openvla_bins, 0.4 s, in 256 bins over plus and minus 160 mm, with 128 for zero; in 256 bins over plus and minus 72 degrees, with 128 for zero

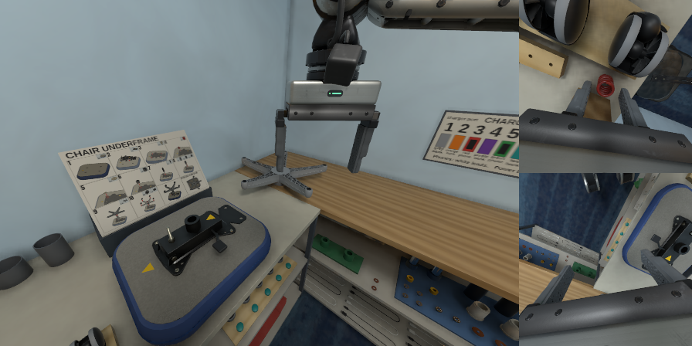R 95 -15 285, 0 89 46, -100 -1 3, 110. L -630 466 191, 0 89 46, -49 40 -77, 46. Base. Head 2 27. Camera 548, 0 -89 -46

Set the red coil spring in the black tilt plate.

128 128 128 128 128 128 255 128 136 132 128 128 128 106 128 128 128 128 128
